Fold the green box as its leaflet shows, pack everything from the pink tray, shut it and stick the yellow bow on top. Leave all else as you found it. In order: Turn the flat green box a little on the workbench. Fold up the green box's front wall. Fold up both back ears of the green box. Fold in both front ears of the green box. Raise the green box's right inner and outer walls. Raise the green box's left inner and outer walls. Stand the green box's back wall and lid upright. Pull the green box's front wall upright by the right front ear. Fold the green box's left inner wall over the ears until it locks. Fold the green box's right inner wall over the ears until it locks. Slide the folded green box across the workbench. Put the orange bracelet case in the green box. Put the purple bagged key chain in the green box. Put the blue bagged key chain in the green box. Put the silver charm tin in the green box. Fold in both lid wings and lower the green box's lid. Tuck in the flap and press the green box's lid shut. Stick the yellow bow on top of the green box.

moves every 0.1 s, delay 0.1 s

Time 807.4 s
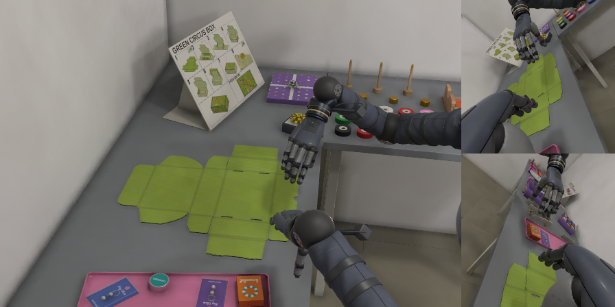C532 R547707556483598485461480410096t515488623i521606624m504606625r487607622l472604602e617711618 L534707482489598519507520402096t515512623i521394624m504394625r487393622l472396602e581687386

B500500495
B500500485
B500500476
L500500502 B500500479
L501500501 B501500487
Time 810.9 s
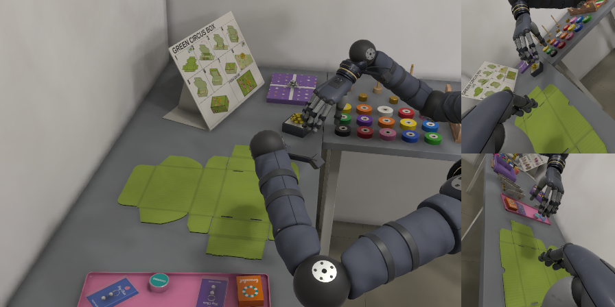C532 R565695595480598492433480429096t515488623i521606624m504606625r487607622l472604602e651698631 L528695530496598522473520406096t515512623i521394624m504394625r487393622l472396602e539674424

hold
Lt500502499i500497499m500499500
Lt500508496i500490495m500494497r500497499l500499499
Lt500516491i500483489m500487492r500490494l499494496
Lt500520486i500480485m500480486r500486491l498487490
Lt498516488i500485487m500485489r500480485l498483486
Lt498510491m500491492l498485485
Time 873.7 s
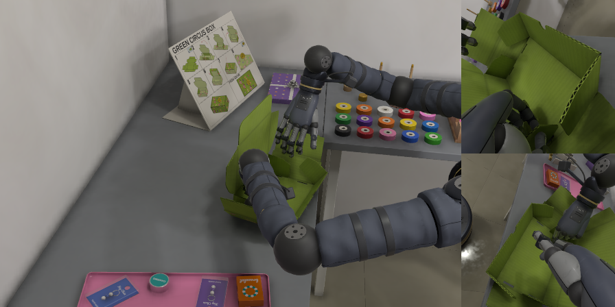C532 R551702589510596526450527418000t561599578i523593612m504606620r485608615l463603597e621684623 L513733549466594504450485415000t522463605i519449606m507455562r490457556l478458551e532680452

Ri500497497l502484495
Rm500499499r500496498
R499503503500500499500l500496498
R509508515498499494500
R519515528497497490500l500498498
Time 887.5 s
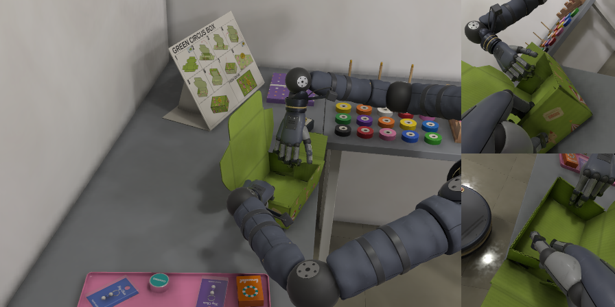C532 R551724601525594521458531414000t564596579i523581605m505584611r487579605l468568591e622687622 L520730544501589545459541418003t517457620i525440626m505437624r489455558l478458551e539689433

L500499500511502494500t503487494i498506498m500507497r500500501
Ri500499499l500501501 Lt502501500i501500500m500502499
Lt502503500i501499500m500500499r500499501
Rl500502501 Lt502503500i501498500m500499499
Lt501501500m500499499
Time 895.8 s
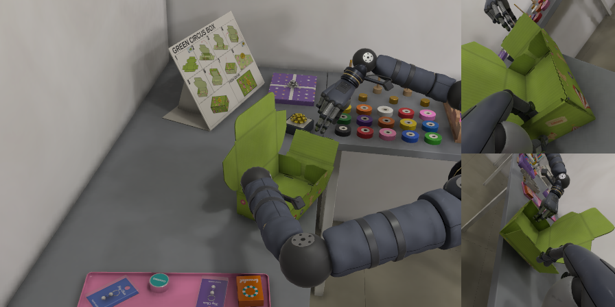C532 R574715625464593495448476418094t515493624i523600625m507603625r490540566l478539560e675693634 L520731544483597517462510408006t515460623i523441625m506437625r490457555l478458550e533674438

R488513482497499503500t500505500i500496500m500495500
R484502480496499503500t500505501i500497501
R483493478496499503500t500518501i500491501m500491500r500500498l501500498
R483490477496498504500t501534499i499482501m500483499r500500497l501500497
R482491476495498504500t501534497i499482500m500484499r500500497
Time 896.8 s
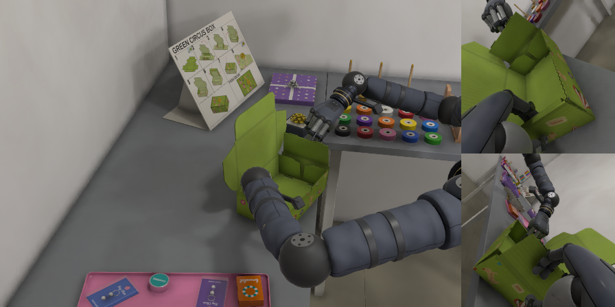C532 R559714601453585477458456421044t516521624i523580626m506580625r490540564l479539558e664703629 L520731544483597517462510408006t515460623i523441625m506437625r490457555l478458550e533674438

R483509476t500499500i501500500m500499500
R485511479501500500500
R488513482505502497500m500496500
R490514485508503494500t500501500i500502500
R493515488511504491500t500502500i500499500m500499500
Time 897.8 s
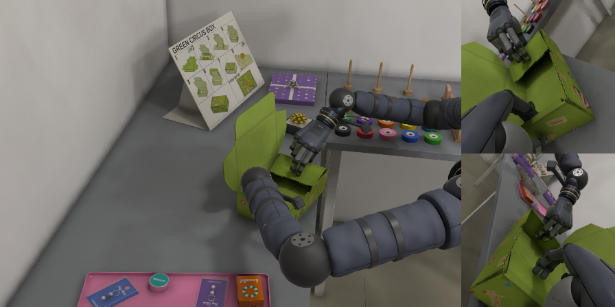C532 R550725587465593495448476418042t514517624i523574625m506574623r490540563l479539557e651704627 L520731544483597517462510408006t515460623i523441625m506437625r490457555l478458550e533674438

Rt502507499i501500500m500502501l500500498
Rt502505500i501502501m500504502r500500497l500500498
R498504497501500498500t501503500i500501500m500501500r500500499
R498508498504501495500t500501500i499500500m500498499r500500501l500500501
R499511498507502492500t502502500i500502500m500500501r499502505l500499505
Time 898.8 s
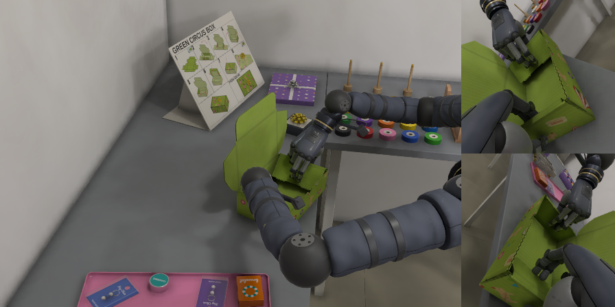C532 R550729587478597511441496419042t514518624i523574625m506574625r490541565l479539559e645701627 L520731544483597517462510408006t515460623i523441625m506437625r490457555l478458550e533674438

R500507502505502495500t500508499i500495500m500497500r500500498
R499506504504503495500t501509499i500495500m500496500
R499506505503502496500t501510498i500495499m500496499r500500498l501500499
R499504505501501497500t501510498i500494499m500495499
R500502504t501510498i500494499m500495499
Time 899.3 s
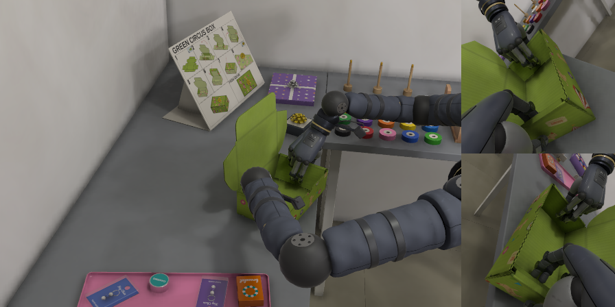C532 R551732588487597520438508422030t514524624i523569625m506569624r490541563l478540557e641700627 L520731544483597518462510408006t515460623i523441625m506437625r490457555l478458550e533674438

R499501502t501510498i499493498m500495499l500500499
Rt500510498i499492498m500494498
Rt500511498i499492499m500494499r500501499
Rt500512497
Rt501515496i499492498m499494498
R500501502498499502500t501517495i499490497m499492497r500500499l501500499
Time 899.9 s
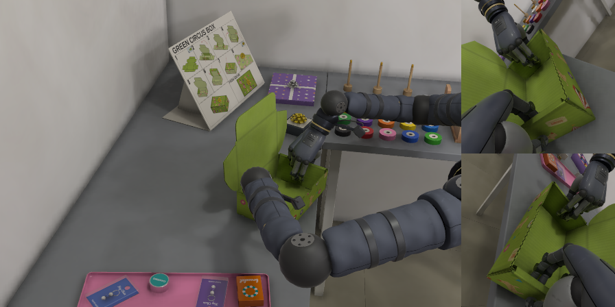C532 R551732589488597520438509422021t514528623i523564625m506565624r490541561l478540556e641700627 L520731544483597517462510408006t515460623i523441625m506437625r490457555l478458550e533674438

R500500503495499503500t501518495
R501499504491498505500t501519495i499490497r500500499l500501499
R501499504489497507500t501519494i498489496m500491497
R501499504489497507500t501520493i498488496m500490496r500500499
R501498504489497507500t501520493i498486496m500488496
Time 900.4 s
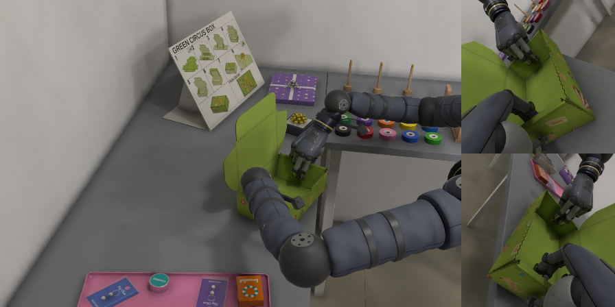C532 R552731590478597504441490420017t514532623i523564625m506564624r490541560l478541554e649702628 L520731544483597518462510408006t515460623i523441625m506437625r490457555l478458550e533674438

Rt501521493i498486495m500488495l501500499
R499500502497500502500t501521493i498485495m499487495r500501498
Rt501522492i498483494m499485493l500500498e501497502
Rt502523491i498483494r500501498l500501498
Rt502525491i498483494m499484493r500501498
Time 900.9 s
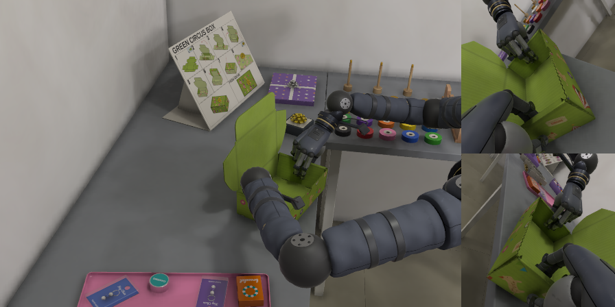C532 R552731590474597498443483420015t514533623i523562625m506563625r490542558l478541553e651703628 L520731544483597518462510408006t515460623i523441625m506437625r490457555l478458550e533674438

Rt502526490i498484494l500501499
R499500500
R499499500t502528488i498486494m500487493l500500499
R499499499t502529487m500487493
Rt503532486i498485494m500486493
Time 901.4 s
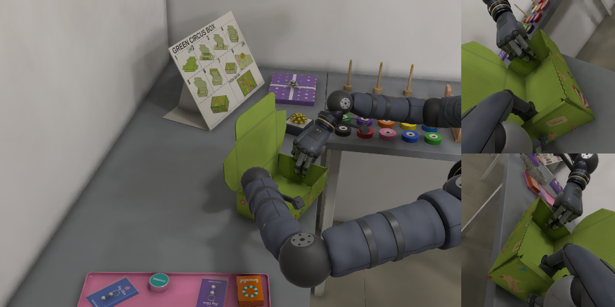C532 R552731590474597498443483420009t514534623i523557624m506558623r490543557l478542551e651703628 L520731544483597518462510408006t515460623i523441625m506437625r490457555l478458550e533674438

Rt503533485m499486493l501500500
Rt503534484m499486493
Rt503534483
Rt503535482
R499499499495498503500t503536481i497488494
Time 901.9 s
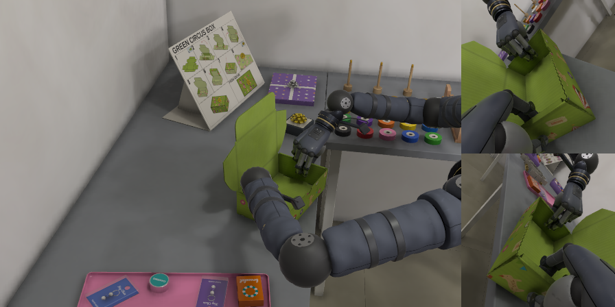C532 R552731590474597499443483420004t514535623i524553623m507555623r490543557l479542551e652703628 L520731544483597518462510408006t515460623i523441625m506437625r490457555l478458550e533674438

R499499500488497507500m498488493
R499499500484496509500t504537480i497487494
R499499500483496510500t504538479i497487493m498487492
R498499500484496510500
R497500499484497509500t504535482i497487493m501486491
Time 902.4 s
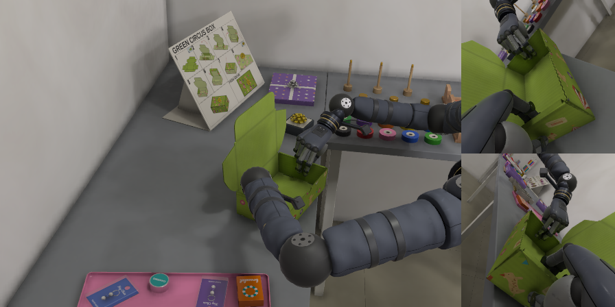C532 R552729590461589475452457423004t512537622i523555624m501557624r490543557l479542551e657709625 L520731544483597517462510408006t515461623i523442625m506439625r490457555l478458550e533674438

R498501498488498507500t503516494i499493497m503491495 Lt501493498m500502499
R498500497t502499501i501499500m502498499r500500501
Rt502497500i501500500m498500499
Rt502498500i500501500m500502499 Lm500501500
Rt501499499i500503500m500504500
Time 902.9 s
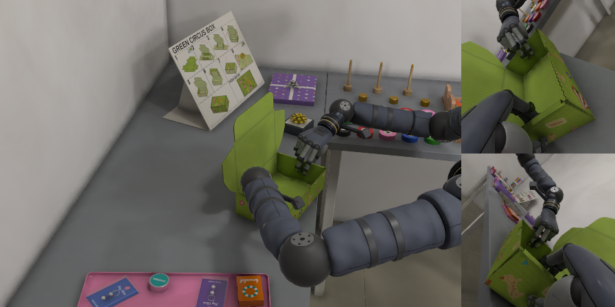C532 R552729590456583466456448427011t513530624i524556624m504557624r490543558l479542551e658712623 L520731543483597517462509408006t514462623i523442625m506439624r490457555l478458550e533674438

hold
Rt501501499m500502500 Lt502493498
hold
R499502499507501495500t502503499
R498502498516503489500t502504499
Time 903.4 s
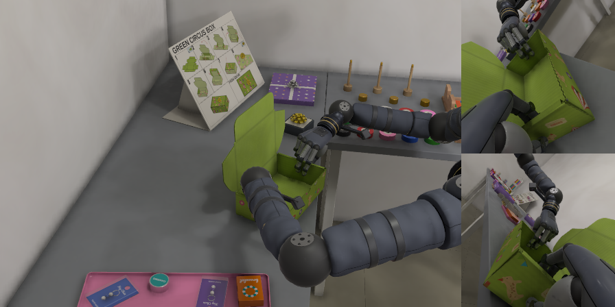C532 R552729590457584466456448427017t513528623i524559624m504561623r490543558l479542551e658712623 L520731543483597517462509408006t514462623i523442625m506439625r490457555l478458550e533674438

R497502497522505486500
R497503496525506484500t501504500 Lt502492498
R497503496525507484500
R496502497525507484500t501499501i500503501m501501501r500498505l500498504
R497501498518505489500t501495502i500499502m502499502r500497508l500497508 Lt502493498
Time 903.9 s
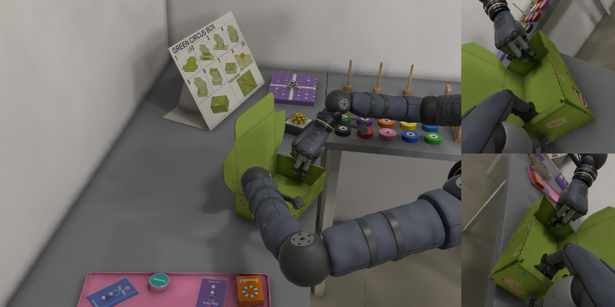C532 R552731589480598508440495420014t514531623i524559624m504561623r490543558l479542551e649701628 L520731543483597517462509408006t514461623i523442625m506439625r490457556l478458550e533674438

R498500500508503495500i500499501
Rt500496501i500496501m501497501
Ri500494500m500495500 Lt503492497
R499502501m500495500
Ri500493500m500495500 Lt503493498
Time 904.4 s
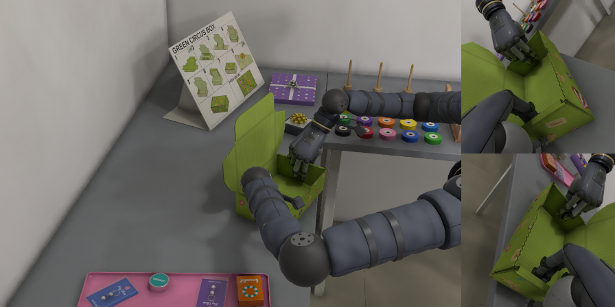C532 R552731589488597520438508422016t515526625i524556626m506558625r490540565l478539559e642698628 L520731543483597517462509408006t515461623i523442625m506439625r490457556l478458550e533674438

Rm500495500
Rt501509498i499496498m500497498
Rt502524493i497490494m499491494r500501498l500501498 Lt503492497i500502499
Rt504537485i495483491m499485490r500500497l501501497
Rt505540479i494479487m498481488
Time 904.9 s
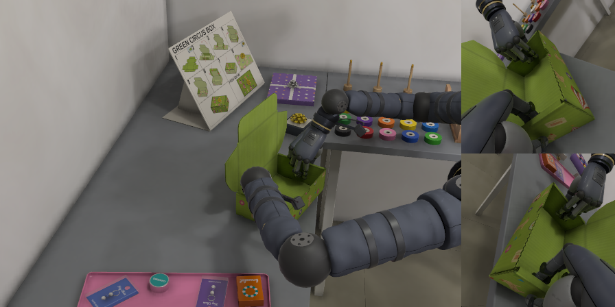C532 R552731589488597520438508422005t515532623i524551626m506553624r490541564l478539558e642698628 L520731543483597517462509408006t515461623i523442625m506439625r490457556l478458550e533674438

Rr500500497l501501498
R500500502496499502500t507539479i495479488m502480488r500500497l500500498
R501500502491497506500i494478488l500500498 Lt503492498
R502500503487496508500r500500497l500500498
R502499504485496509500l500501498
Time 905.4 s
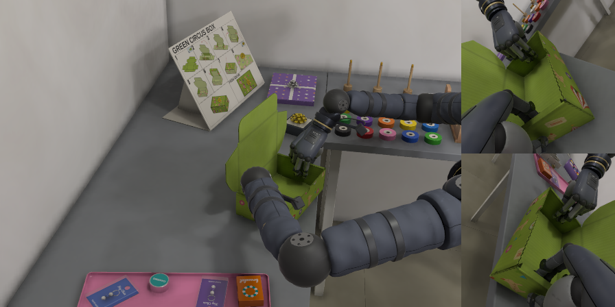C532 R552731590480598508440495420003t515535623i524552625m506554625r490540560l479540554e647700629 L520731544483597517462509408006t515461623i523442624m506439625r489457556l478458550e533674438

R501499503488498507500
Rt506536480i493476487m498478486r499501498l500501498
hold
hold
R499501500502500498500t505533484i494479489m498480488r500501499l500501499
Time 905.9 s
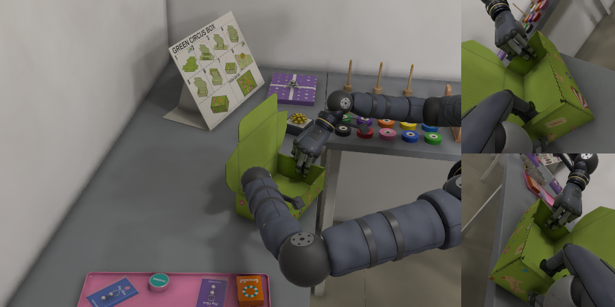C532 R552730590474597498443483420003t515536622i524552626m507554625r490541557l478541552e651702628 L520731543483597517462509408006t515461623i523442624m506438625r490457556l478458550e533674438

R499503500504501497500t504526489i496482491m498484490l500501499
R499505501503501498500t503518494i496486494m499487493r500501499
R499507501t503514496i497488495m499489494r500501499 Li500502500
R499509502t503511497i500490496m499491495 Lm500502499
R500512502t502510497i500491496m497492496
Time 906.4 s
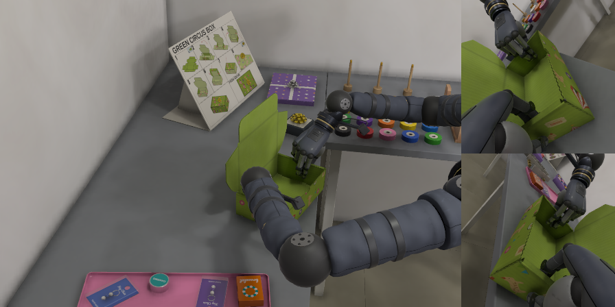C532 R552731590476597502442487420004t515534623i523552626m507554625r490542556l478542551e650701628 L520731543483597517462509408006t515461623i523441625m506438625r489457556l478458550e533674438

R500513502t502508498i499492497m499493497
R500513502t502508498i498493497
R500514502t502507498
Rt501509498i498494498m499495498
Rt501508498
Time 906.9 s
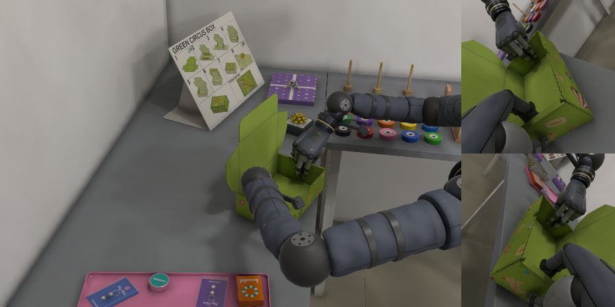C532 R552731590475597502442487420005t515533623i523552625m507554625r490543555l478542551e650702628 L520731543483597517462509408006t515461623i524441625m506438625r489457556l478458550e533674439

hold
Lt504492497
Ri499495498m500496498
R500512502t501508498
R500509502 L500507499
R500505503 L499505500
R496504505 L496504502i499503499
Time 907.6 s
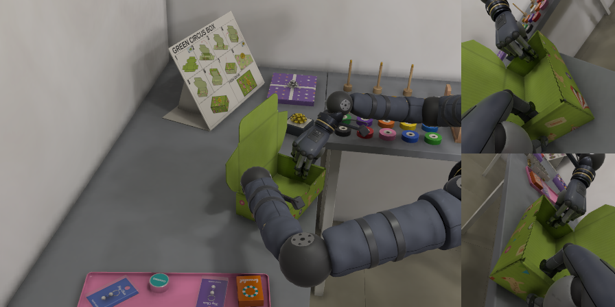C532 R552731590475597502442487420005t515533623i524552625m506554625r490543555l478542551e650702628 L520731543483597517462509408006t515461623i524441625m506438625r489457556l478458550e533674438

R490503508 L491503505
R482503512500500499500 L482503510
R475503516 L475503514
R471503518500499500500 L471503516500499499500e496502523
R469503520 L469503518
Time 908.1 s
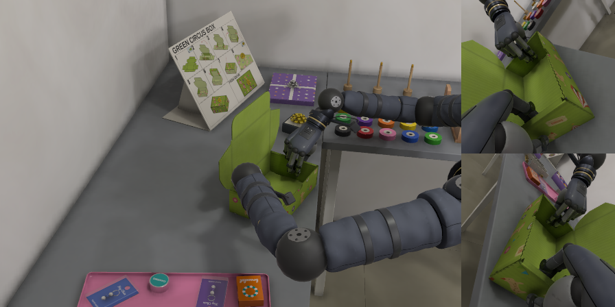C532 R544731595477597502442488420005t515533623i524552625m506554625r490543555l478542551e642701626 L512731548484597516462509408006t516461623i523441625m506438625r489457556l478458550e532675446

R467503520 L467503519
R467503520 L467503518500498499500
R469503519500499499500 L469503517
R473503517 L473503515
R479503514 L479503512499499500500
